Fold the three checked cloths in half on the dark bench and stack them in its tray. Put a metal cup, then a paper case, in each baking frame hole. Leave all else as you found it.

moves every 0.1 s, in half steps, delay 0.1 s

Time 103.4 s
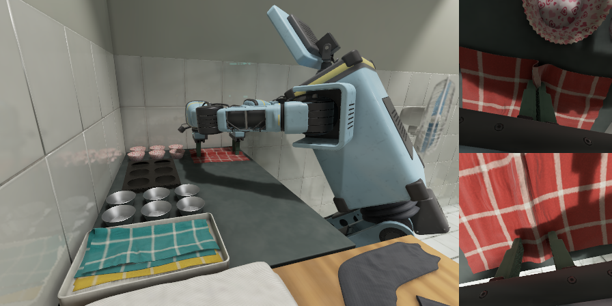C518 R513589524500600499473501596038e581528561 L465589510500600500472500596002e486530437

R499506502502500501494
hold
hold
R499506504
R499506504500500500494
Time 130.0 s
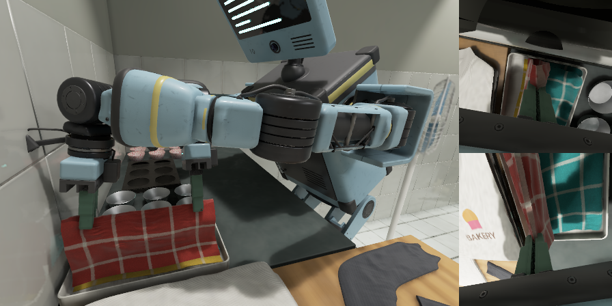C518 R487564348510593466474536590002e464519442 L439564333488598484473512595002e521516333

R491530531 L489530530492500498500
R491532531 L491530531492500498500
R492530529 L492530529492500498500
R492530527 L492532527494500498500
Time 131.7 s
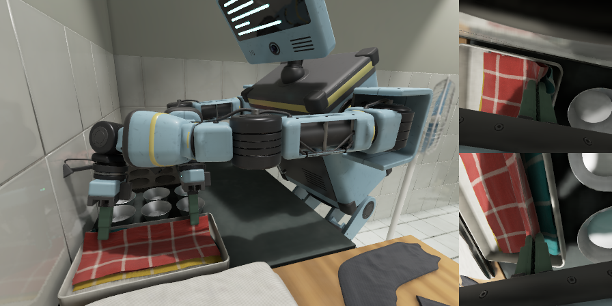C518 R483582363510593464475537589002e457529457 L435582348492595471473526593002e514524348

R499500504 L499500504
R498500506 L498498506
R498498508 L498498508
R500498508 L495500509
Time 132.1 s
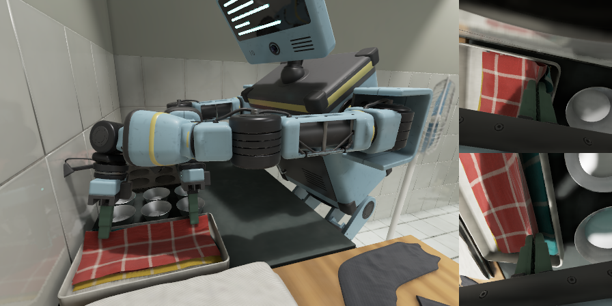C518 R483582364510593464475537589002e456529458 L434582349492595471473526593002e514524349

R500500508 L496500507
R500500506 L498500506
R501500504 L499498504
hold
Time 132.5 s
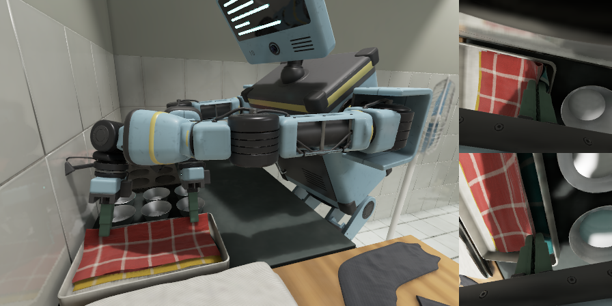C518 R482582366510593464475537589002e456529459 L434582351492595471473526593002e513524350

hold
hold
R501498498500500500510 L501500498500500500510
R501498496500500500514 L501500496500500500514
R502496494 L502498494
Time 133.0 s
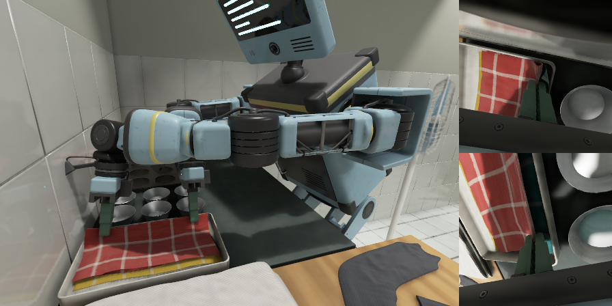C518 R483582365510593464474537589015e456529459 L434582351492595471473526593014e514524350

R502496494 L502496494
R501496496 L501496496
R500496500
L499498502
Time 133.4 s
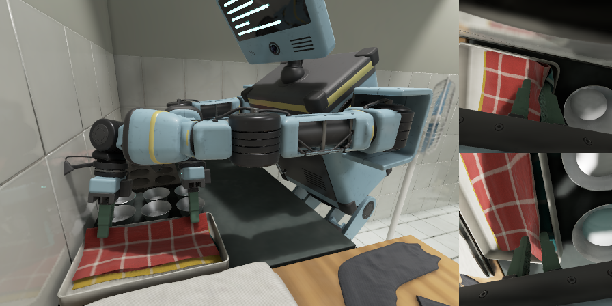C518 R483581365510593464475537589016e456529458 L434581350492595471473526593016e514524349

R499496502 L499494502
R499492504 L501490502
R498488508 L501488504
R497482512 L502482509
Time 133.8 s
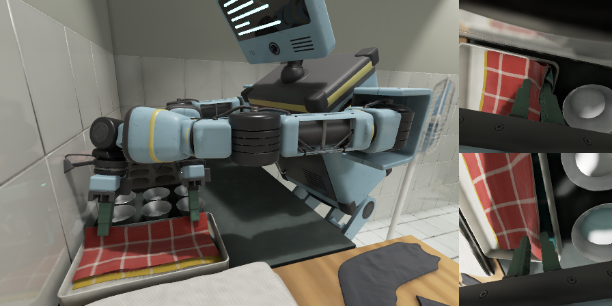C518 R483580365510593464474537589016e456528459 L434580350492595471473526593016e514523349

R496476513 L500476513
R497476512 L502476509
R497480510 L502480507
R495480511e497486510 L504482501
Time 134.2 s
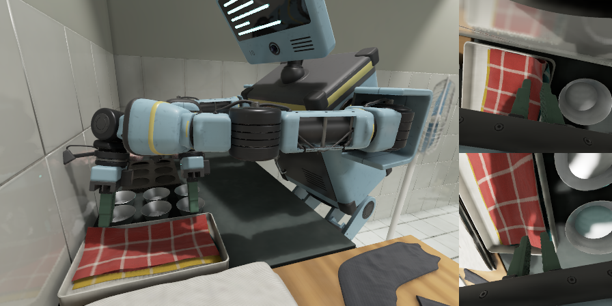C518 R482575368510593464474538589016e455526461 L435575352492595471473526593016e514521349

R494480513e496482513 L506482500
R491478516500498500500 L507480498
R490480520501496502500 L509482498
R484478525503492505500 L512478495502500499500
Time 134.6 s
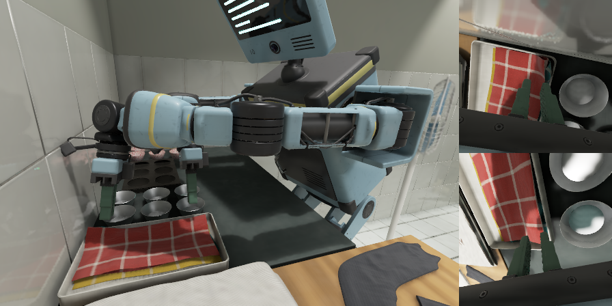C518 R480570371510593464473537589016e454522465 L436571352492595471473526593016e515518347

R483478528507488506509 L515476492504498499500
R480478532506486508500 L518476489506496500500
R477478537505484510509 L522478490507496498505
R471478542505484510500 L525478486507498498500
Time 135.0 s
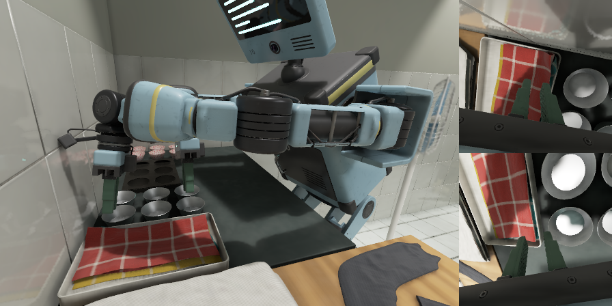C518 R476566378508594468464533587032e452519470 L440566350493596474472523593016e517515341

R469480543506484508509 L530476484507498498509
R466484546508484509500e495478538 L535476481507496498500
R461486547507484510510e496482536 L539476480507496498504
R456486550507484510500e495488544 L544478479507496498500
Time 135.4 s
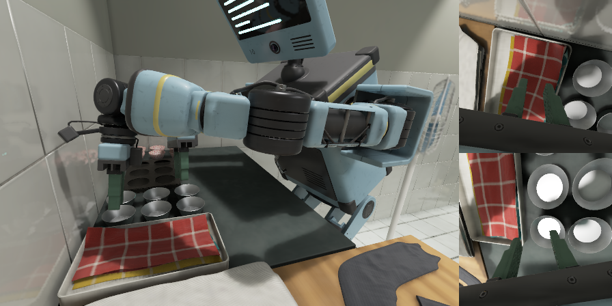C518 R469561387505596473451526583049e451515478 L446561347495598479470519594030e522512332

R454490551505484510509e497490547 L548482479507496498503
R451488552505484510500 L552478478509498498500
R451494552508484509508 L558482480509498498504
R449496552507486510500 L562482481507496498500
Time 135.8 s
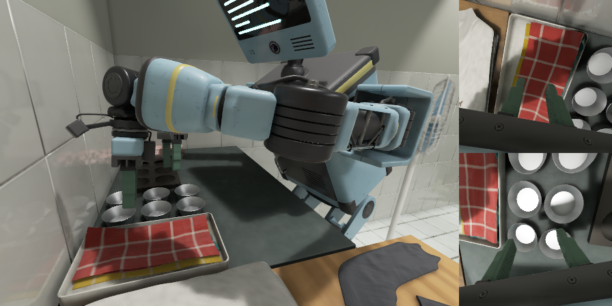C518 R459559399501597478439518577068e451513488 L457556342496599484468514594037e531512320

R448500549505486510508 L566484482507496498504
R446502549506486508500 L569486485507496498500
R445504544506486508507 L573490486507496498504
R448506543506486508500 L574492488507498498500
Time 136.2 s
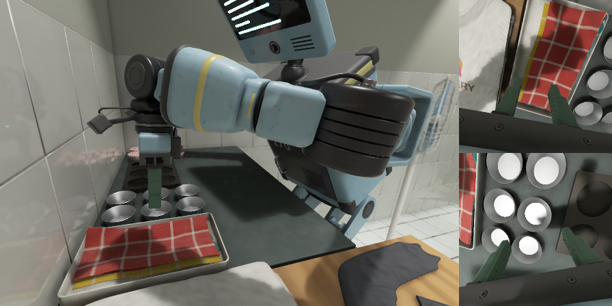C518 R449559408497598481431511572078e451514495 L470553339497599488466510594041e540511312

R448508541506488508506e504500530 L576492491507498498503
R451508538504490507500e504498528 L578494496507496498500
R452508534504490507505e504498522 L580494498507496498503
R456508531504490507500 L579496500505498497500
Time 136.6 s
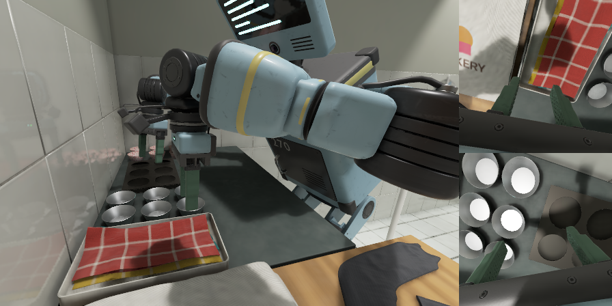C518 R437561418492599485424504564096e452514503 L489551337498600494464505593051e556513301

R461510526503492505500 L577500502505498497500
R477510516501496502500 L576502506505498497500
R491502504501498502500 L573500507505498497504
L571500508505498497500
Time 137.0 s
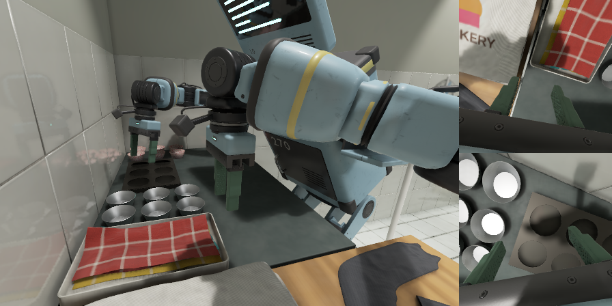C518 R430563423490598486420501561096e453515505 L505551338499600497462502593055e569514296

L562502508504498499500
L538502505
hold
L500500500501500498500
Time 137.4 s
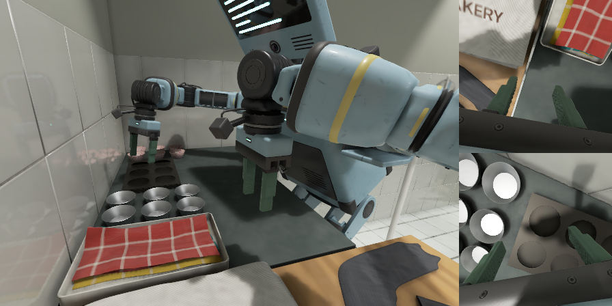C518 R430562422489598486420500560096e453515505 L516551339499600499461500592055e576515294

hold
B499500500
R502500501 B492503505
B479509513
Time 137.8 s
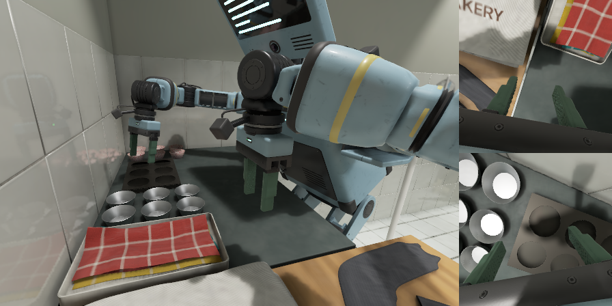C518 R430563422490599486420500560096e454515504 L516552339500600500461500592055e578515295

B465515521
B454519527
B449521530
L499498502 B450521529
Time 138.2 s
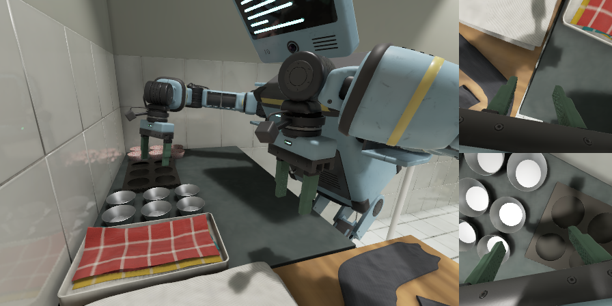C518 R450562414491599486416500555096e469515496 L541552336500600500455500589055e608515297

B457518525
B469513519
B483507511
hold
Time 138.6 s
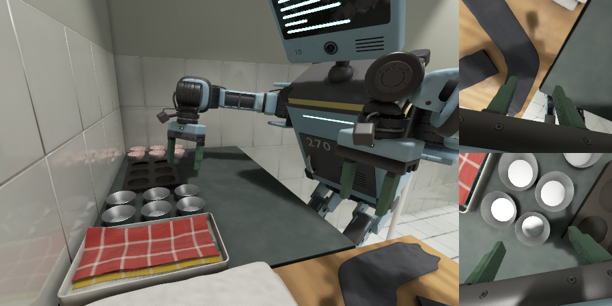C518 R471562407491598485413499549096e481515491 L567551336500600500449500586055e632515300

hold
hold
hold
hold
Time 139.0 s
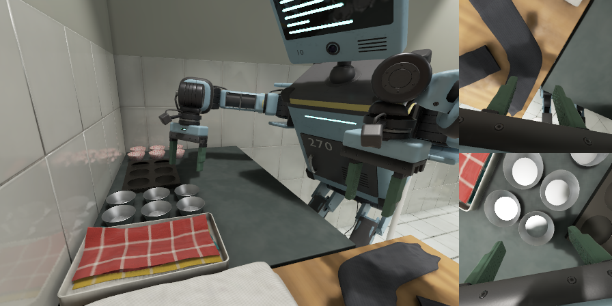C518 R470563407492599485413500549096e481515491 L566551336500600500449500586055e632515300

R500500500
hold
hold
hold
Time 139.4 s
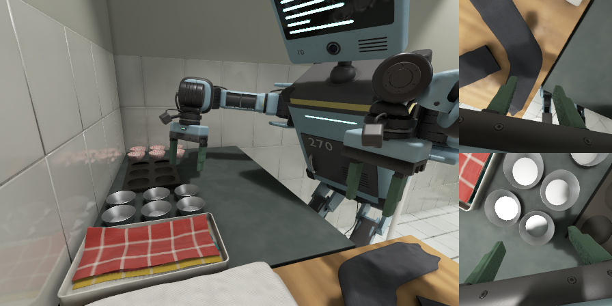C518 R470563407492598485413500549096e481515491 L566551336500600500449500586055e632515300

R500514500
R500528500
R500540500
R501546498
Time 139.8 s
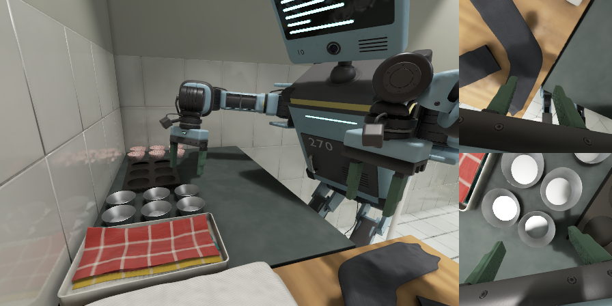C518 R470568407492599485413500549096e481517491 L567551336500600500449500586055e632515300

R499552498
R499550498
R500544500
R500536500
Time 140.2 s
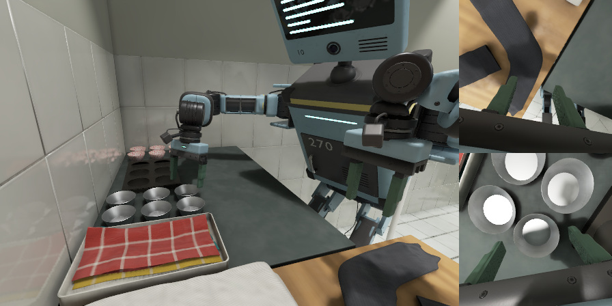C518 R470578406492599485413500549096e481522491 L567551336500600500449500586055e632515300

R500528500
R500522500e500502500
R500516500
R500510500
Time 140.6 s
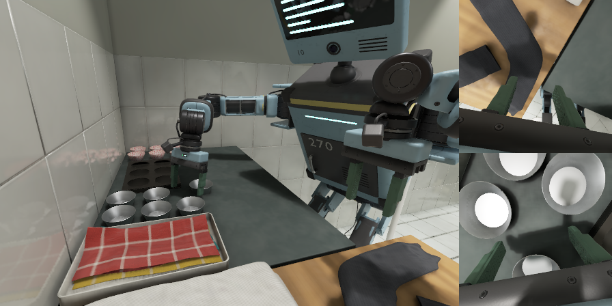C518 R470583406492598485413500549096e481524491 L567551336500600500449500586055e632515300

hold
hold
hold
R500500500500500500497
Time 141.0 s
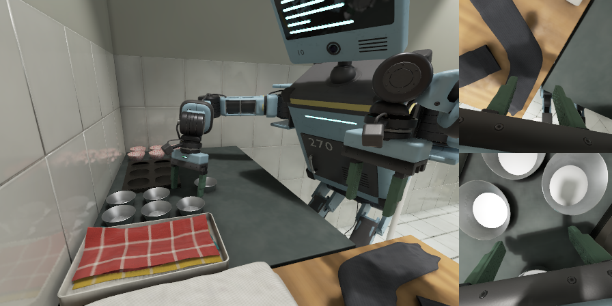C518 R470584406492599485413500549096e481524491 L567551336500600500449500586055e632515300

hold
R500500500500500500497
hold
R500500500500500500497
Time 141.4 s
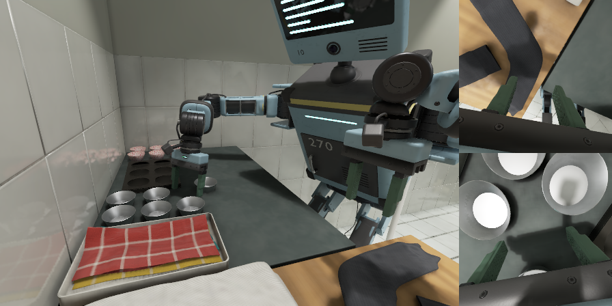C518 R470584406492599485413500549090e481524491 L567551336500600500449500586055e632515300

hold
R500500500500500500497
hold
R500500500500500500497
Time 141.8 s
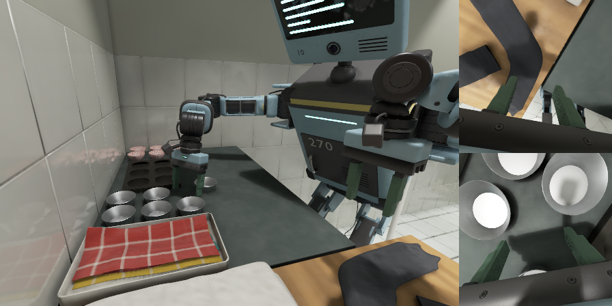C518 R470584406492599485413500549084e481524491 L567551336500600500449500586055e632515300

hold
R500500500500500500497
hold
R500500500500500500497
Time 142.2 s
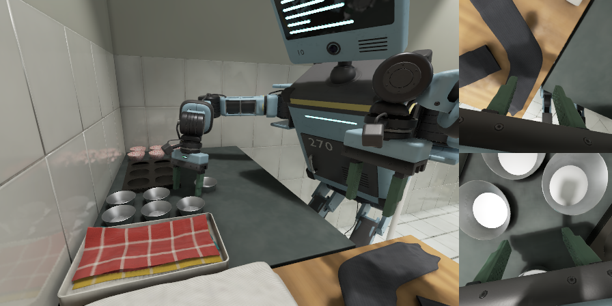C518 R470584406492599485413500549078e481524491 L567551336500600500449500586055e632515300

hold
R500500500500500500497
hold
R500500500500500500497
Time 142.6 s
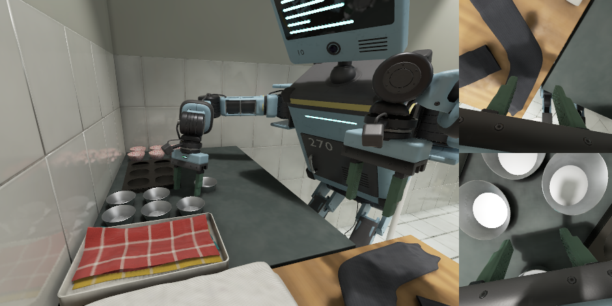C518 R470584406492599485413500549072e481524491 L567551336500600500449500586055e632515300

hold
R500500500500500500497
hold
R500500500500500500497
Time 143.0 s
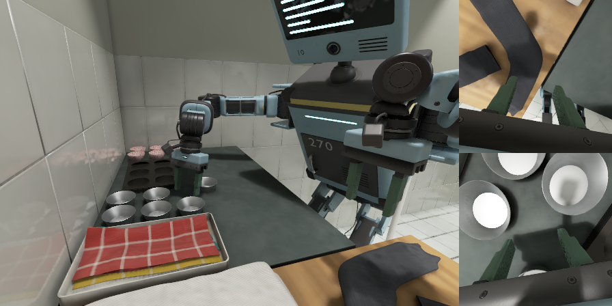C518 R470584406492599485413500549066e481524491 L567551336500600500449500586055e632515300

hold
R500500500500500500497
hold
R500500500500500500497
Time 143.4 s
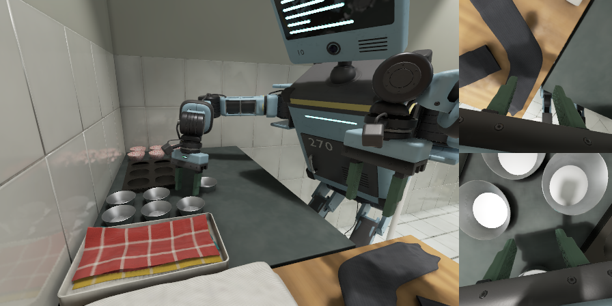C518 R470584406492599485413500549060e481524491 L567551336500600500449500586055e632515300

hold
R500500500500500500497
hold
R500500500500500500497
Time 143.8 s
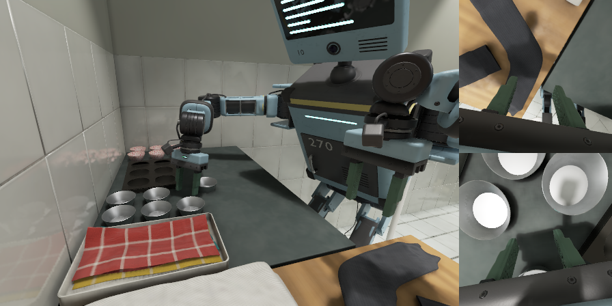C518 R470584406492599485413500549054e481524491 L567551336500600500449500586055e632515300

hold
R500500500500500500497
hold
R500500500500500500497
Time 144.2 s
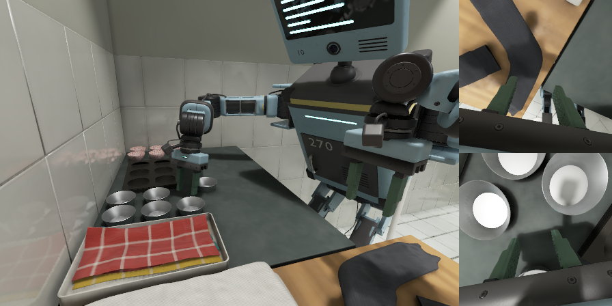C518 R470584406492599485413500549048e481524491 L567551336500600500449500586055e632515300

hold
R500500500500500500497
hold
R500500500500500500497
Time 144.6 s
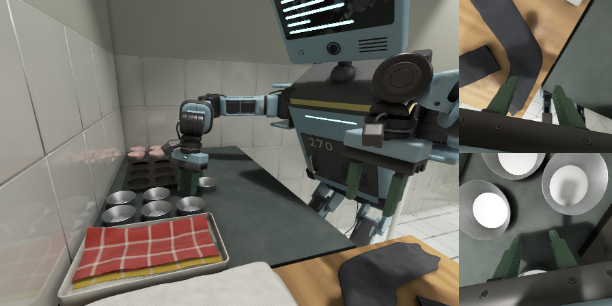C518 R470584406492599485413500549042e481524491 L567551336500600500449500586055e632515300

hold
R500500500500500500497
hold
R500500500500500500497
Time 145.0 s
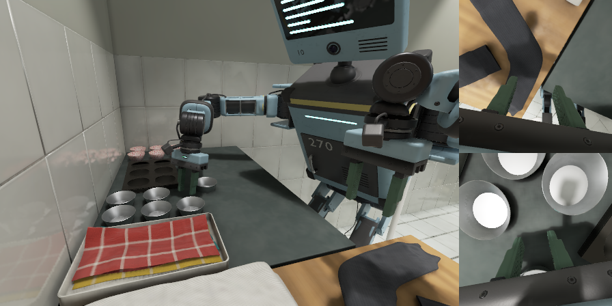C518 R470584406492599485413500549036e481524491 L567551336500600500449500586055e632515300

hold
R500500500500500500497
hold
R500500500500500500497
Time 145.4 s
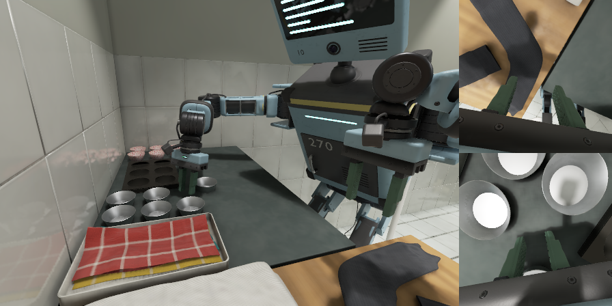C518 R470584406492599485413500549030e481524491 L567551336500600500449500586055e632515300

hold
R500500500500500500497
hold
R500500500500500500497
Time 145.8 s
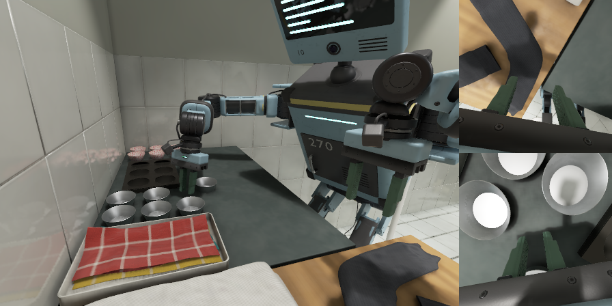C518 R470584406492599485413500549024e481524491 L567551336500600500449500586055e632515300

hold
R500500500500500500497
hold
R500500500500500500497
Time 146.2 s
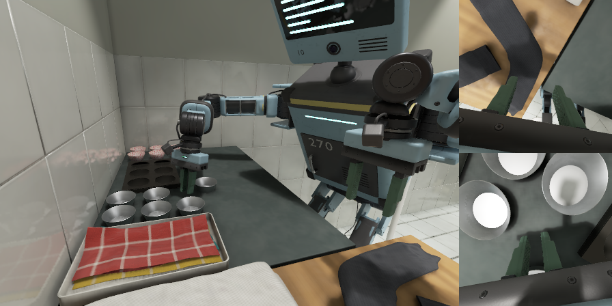C518 R470584406492599485413500549018e481524491 L567551336500600500449500586055e632515300

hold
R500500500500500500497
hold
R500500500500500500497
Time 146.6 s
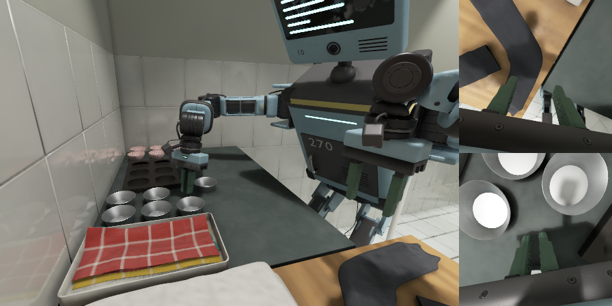C518 R470584406492599485413500549012e481524491 L567551336500600500449500586055e632515300

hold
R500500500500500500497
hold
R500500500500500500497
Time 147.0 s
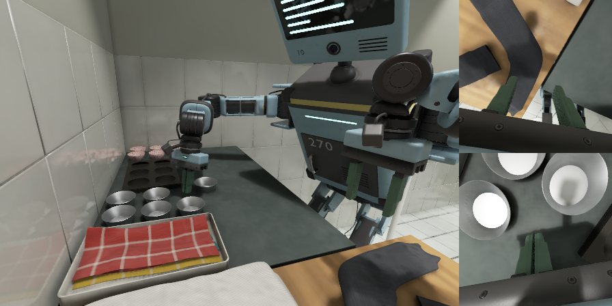C518 R470584406492599485413500549002e481524491 L567551336500600500449500586055e632515300

R500496500500500500510
R500488500
R501482502
R505476506
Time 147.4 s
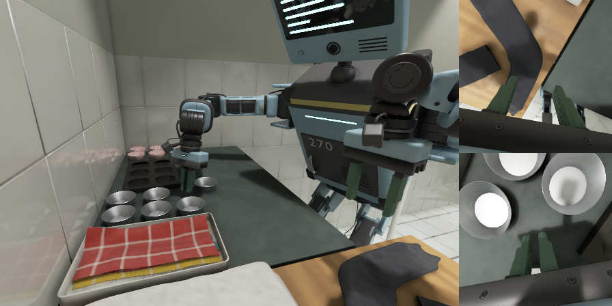C518 R470582407492598485413500549012e481523491 L567551336500600500449500586055e632515300

R508474509500500500519
R513472514
R517472520500500500528
R522474525
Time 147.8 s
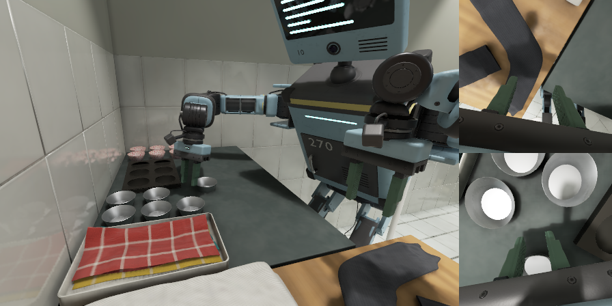C518 R472577409491598485413500549037e481522493 L567551336500600500449500586055e632515300

R525480530500500500532
R526486533
R528492533500500500532
R526498531
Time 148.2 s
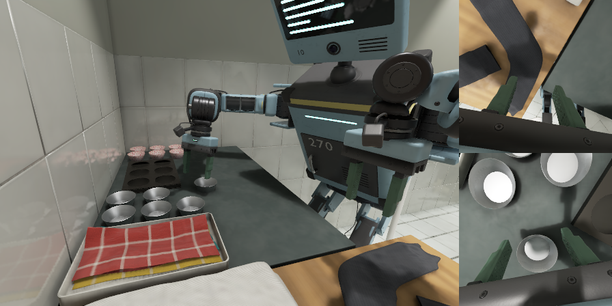C518 R479573416491598485413500549090e482520502 L567551336500600500449500586055e632515300

R523504528501500498520e505496524
R520508523e505496518
R516510517
R511514512
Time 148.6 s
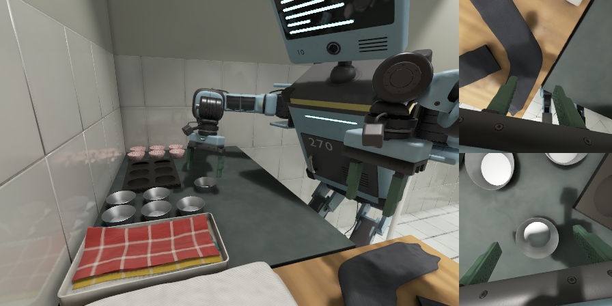C518 R483574421491598485413500549110e483520506 L567551336500600500449500586055e632514300

R506516508
R503512503
R502508501
R500504500
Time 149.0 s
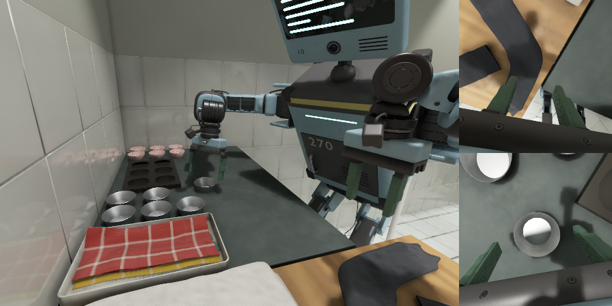C518 R484576422492598485413500549110e483521507 L567551336500600500449500586055e632514300

hold
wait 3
R500504500
R500508500
R500512500
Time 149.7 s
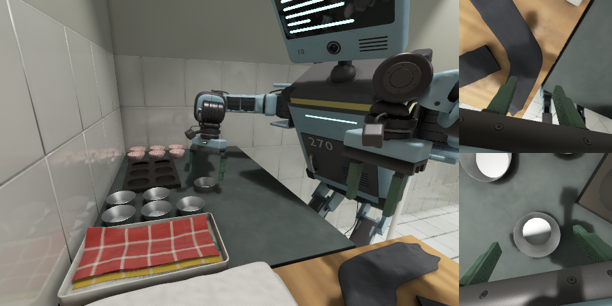C518 R484577422492598485413500549110e483521507 L567551336500600500449500586055e632514300

R499512498
R499514498
R500514500
R500512500
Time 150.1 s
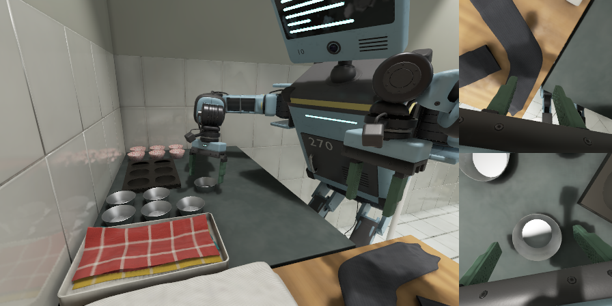C518 R484580422492598485413500549110e483523507 L567551336500600500449500586055e632514300

R500508500
hold
R500502500
hold
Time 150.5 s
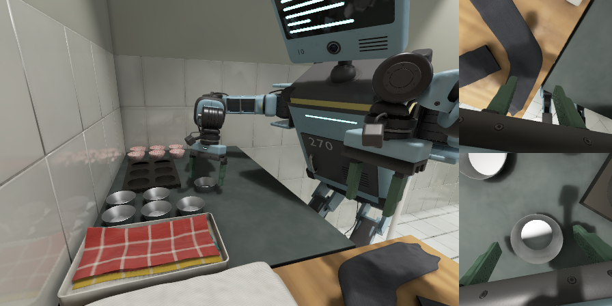C518 R484581422492598485413500549110e483523507 L567551336500600500449500586055e632514300

hold
R500502500
R500504500
R500506500
R500508500
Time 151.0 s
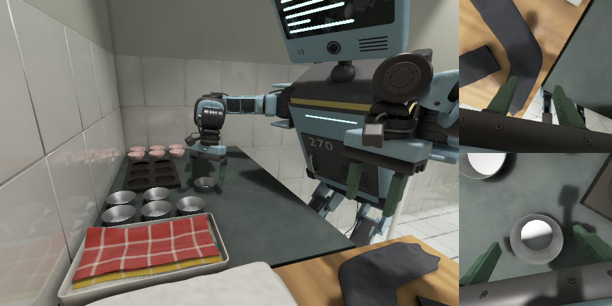C518 R484582422492598485413500549110e483523507 L567551336500600500449500586055e632514300

R500508500
R500506500
R500506500
R500506500
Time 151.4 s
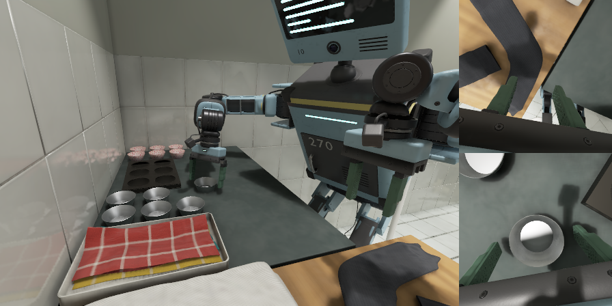C518 R484584422492598485413500549110e483524507 L567551336500600500449500586055e632514300

hold
hold
hold
R500500500500500500497
hold
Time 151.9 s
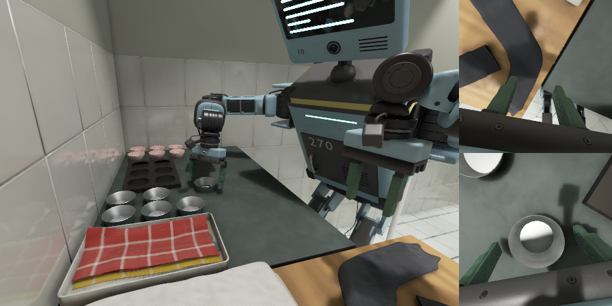C518 R484584422492598485413500549107e483524507 L567551336500600500449500586055e632514300

R500500500500500500497
hold
R500500500500500500497
hold
